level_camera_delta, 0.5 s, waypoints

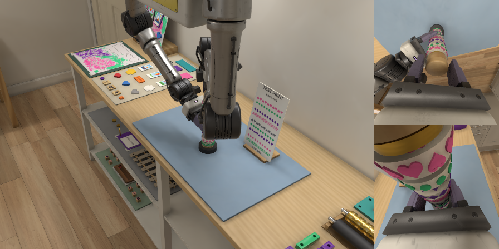R 77 806 1142, 60 40 -70, -76 0 -65, 51. L 78 680 1140, 0 100 0, 11 0 -99, 53. Camera 1737, 0 58 81, 100 0 0

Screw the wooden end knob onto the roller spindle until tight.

R500501500500500500492 L500500501500372500500
